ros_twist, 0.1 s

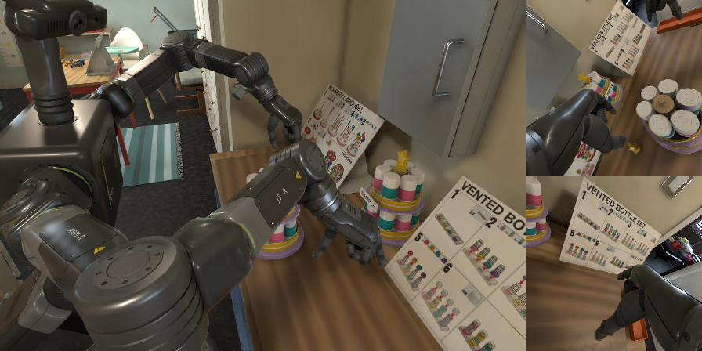R 534 -307 215, 0 0 -100, 91 -42 0, 72, tips 15 -12 123, 15 106 124, 6 43 74, -10 40 66, -22 39 59. L 526 78 257, 1 3 -100, -77 64 1, 27, tips 15 -18 124, 15 -76 126, 6 -43 74, -10 -41 65, -22 -39 59. Base. Camera 277 -700 675, 20 82 -53, 97 -24 -2

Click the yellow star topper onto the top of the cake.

right_twist: {linear: {x: 0.000, y: 0.000, z: 0.000}, angular: {x: 0.00, y: 0.00, z: 0.00}}
right_gripper: {position: 0.072}
right_thumb: {thumb_x: 0.000, thumb_y: 0.000, thumb_z: 0.000}
right_index: {index_x: 0.000, index_y: 0.000, index_z: 0.000}
right_middle: {middle_x: 0.000, middle_y: 0.000, middle_z: 0.000}
right_ring: {ring_x: 0.000, ring_y: 0.000, ring_z: 0.000}
right_little: {little_x: 0.000, little_y: 0.000, little_z: 0.000}
left_twist: {linear: {x: 0.060, y: 0.122, z: 0.018}, angular: {x: -0.04, y: 0.03, z: -0.66}}
left_gripper: {position: 0.027}
left_thumb: {thumb_x: 0.000, thumb_y: 0.000, thumb_z: 0.000}
left_index: {index_x: 0.000, index_y: 0.000, index_z: 0.000}
left_middle: {middle_x: 0.000, middle_y: 0.000, middle_z: 0.000}
left_ring: {ring_x: 0.000, ring_y: 0.000, ring_z: 0.000}
left_little: {little_x: 0.000, little_y: 0.000, little_z: 0.000}
cmd_vel: {linear: {x: 0.000, y: 0.000}, angular: {z: 0.00}}
